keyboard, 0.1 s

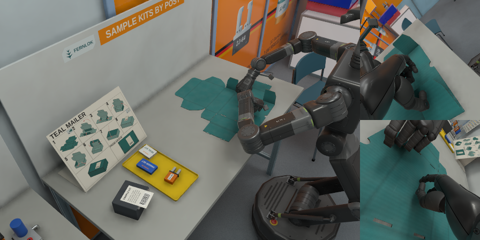R 347 1115 1431, -13 99 5, -61 -4 -79, 0, tips 33 78 94, 29 111 121, 5 40 64, -10 38 59, -22 37 55. L 397 1104 1279, 7 99 8, -64 11 -76, 30, tips 15 -16 107, 16 -78 108, 6 -44 74, -10 -40 66, -21 -39 60. Base. Camera 1125, -1 66 75, 100 2 0

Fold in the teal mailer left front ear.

L> a4 r11 s5
